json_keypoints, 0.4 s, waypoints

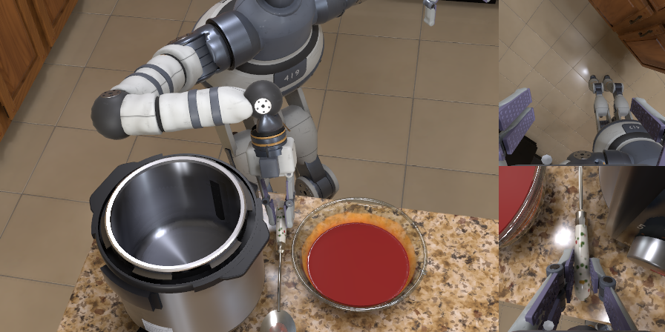R 438 -267 34, 41 -16 -90, -60 -79 -12, 20. L 344 220 214, 0 0 -100, 0 -100 0, 120. Camera 1164 -701 1200, -57 30 -77, 54 84 -8
{"right": {"points": [389.4, -247.1, 142.0, 450.1, -250.9, 36.6, 426.0, -282.9, 31.6]}, "left": {"points": [344.2, 220.2, 333.9, 344.4, 150.2, 213.9, 344.3, 290.2, 213.9]}}

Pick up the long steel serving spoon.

{"right": {"points": [388.5, -243.2, 224.3, 443.1, -256.0, 117.8, 431.0, -271.8, 115.4]}, "left": {"points": [344.0, 220.4, 333.9, 344.2, 150.4, 213.9, 344.1, 290.4, 213.9]}}
